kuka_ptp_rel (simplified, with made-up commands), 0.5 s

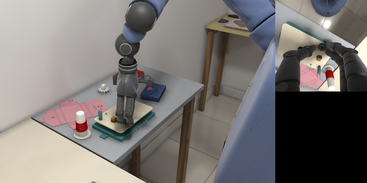R joints 129 6 -108 124 -58 25 95, 500 132 70, 0 0 -100, -40 92 0, 28, tips 0 -26 176, 15 25 178, -15 25 178. Torso joints 443. Camera -22 822 653, 50 -71 -49, -82 -58 1

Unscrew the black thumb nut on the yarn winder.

PTP_REL {A1 -3.26, A2 0.71, A3 3.12, A4 0.22, A5 -4.11, A6 -1.41, A7 50.80}
